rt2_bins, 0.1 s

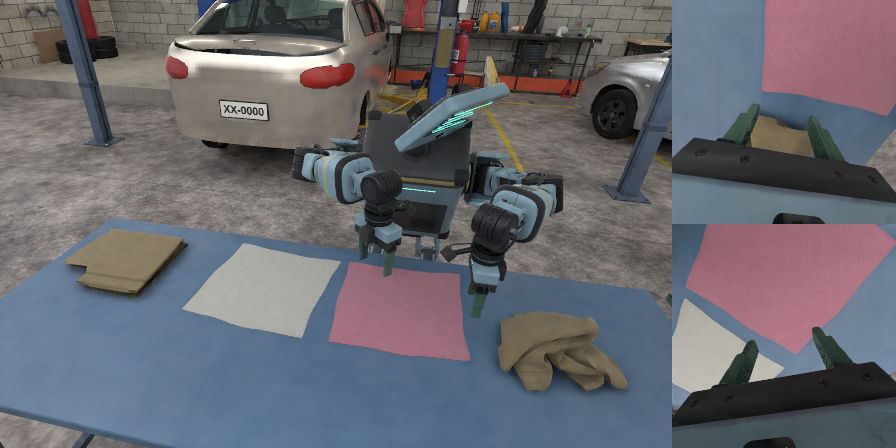R 600 -62 995, -1 0 -100, 64 77 0, 76. L 651 177 964, -1 0 -100, -100 -1 1, 67. Base. Camera 1420 2 1588, -84 -17 -51, -21 98 2

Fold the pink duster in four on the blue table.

0 135 122 124 128 129 114 93 131 127 122 128 128 128 118 128 128 128
